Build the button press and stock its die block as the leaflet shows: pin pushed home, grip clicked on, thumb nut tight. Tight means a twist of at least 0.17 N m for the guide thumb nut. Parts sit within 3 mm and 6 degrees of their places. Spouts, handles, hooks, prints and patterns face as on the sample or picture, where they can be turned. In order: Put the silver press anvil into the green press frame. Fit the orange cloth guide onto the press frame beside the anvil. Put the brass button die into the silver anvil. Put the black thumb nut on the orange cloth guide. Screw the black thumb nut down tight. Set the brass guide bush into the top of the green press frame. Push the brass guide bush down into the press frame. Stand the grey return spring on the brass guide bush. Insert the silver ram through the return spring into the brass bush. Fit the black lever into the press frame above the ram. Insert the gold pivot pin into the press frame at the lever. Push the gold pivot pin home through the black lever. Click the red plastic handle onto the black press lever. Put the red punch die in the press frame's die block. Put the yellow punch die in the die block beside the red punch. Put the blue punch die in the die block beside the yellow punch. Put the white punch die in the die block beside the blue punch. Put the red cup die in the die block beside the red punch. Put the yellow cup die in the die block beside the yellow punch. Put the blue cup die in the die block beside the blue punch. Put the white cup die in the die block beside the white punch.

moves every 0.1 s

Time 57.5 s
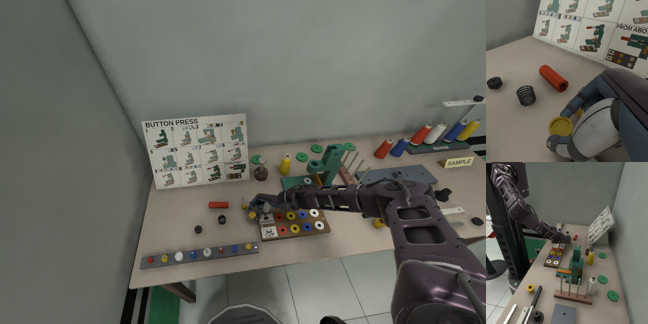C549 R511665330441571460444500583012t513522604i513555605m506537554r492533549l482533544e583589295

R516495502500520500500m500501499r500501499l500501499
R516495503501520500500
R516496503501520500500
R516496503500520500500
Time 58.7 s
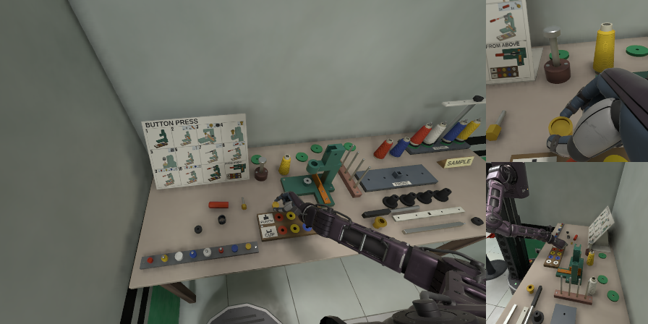C549 R533661337432571518525500597012t513522604i513555605m506538553r491535547l482535543e598603261

R518496505500520500500e497510484
R517495505500521500500e495511486
R517496505501521500500e494512487
R517496506501520500500e492512489
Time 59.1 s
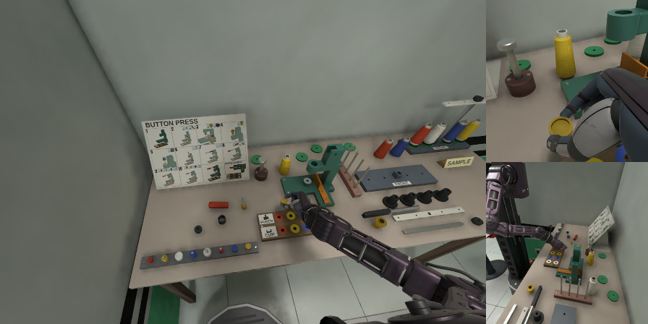C548 R541659340439571536551500586012t513522604i513555605m506538553r491535547l482535543e596607255

R517496506500520500500e491512491
R516496506500520500500e490512494
R515497505500520500500e489512496
R514497504500520500500e487512497
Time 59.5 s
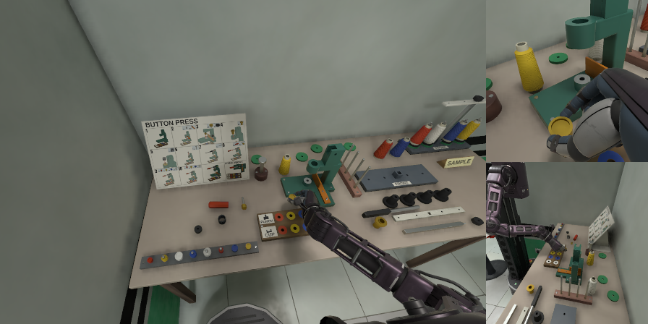C549 R548657343452571552573500568012t513522604i513555605m506538553r491535547l482535543e593612253

R513497503500520500500
R512497502500520500500
R512498502500520499500
R511498502500520499500
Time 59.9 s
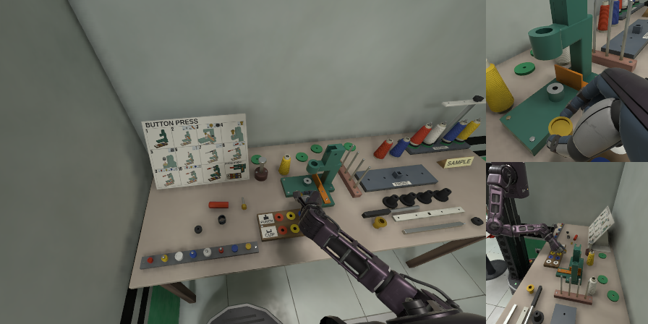C548 R554657345468571563589500545012t513522604i513555605m506538553r491535547l482535543e586617252

R511497503500520500500
R510497502500520500500e473516502
R511497503500520499500e465520499
R510498503500520499500e461519500
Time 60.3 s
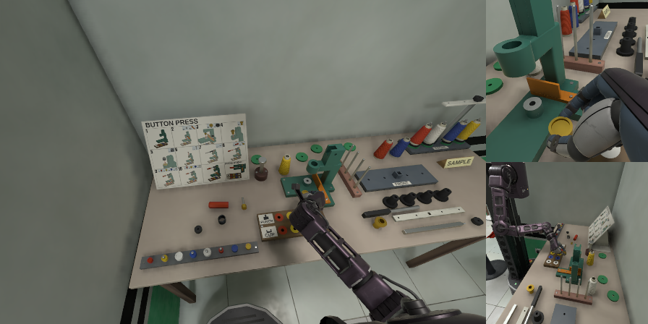C549 R560656346487571569598500519012t513522604i513555605m506538553r491535547l482535543e575624252

R511499504501520500500e462515505
R510500509501518500500e464511511
R510503517500515500500e466506519
R509506527500510499500e467502526
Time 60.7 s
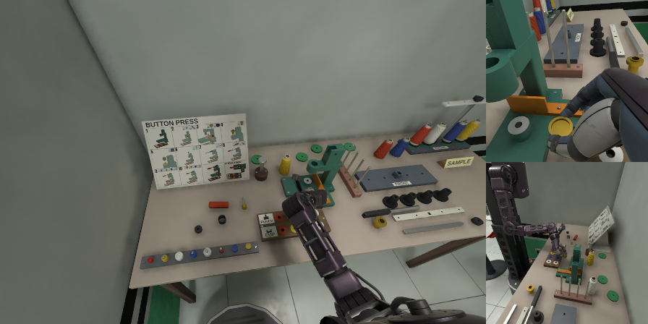C548 R565656350504571571600500494012t513522604i513555605m506538553r491535547l482535543e561629256

R507508534500506499500e471497531
R504508535500503500500
R503507532
R503504523
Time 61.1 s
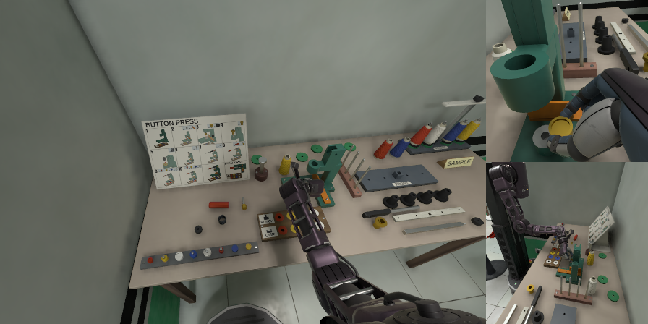C549 R568660363509571570599500488012t513522604i513555605m506538553r491535547l482535543e552626269

R501501510
hold
R499499499
hold
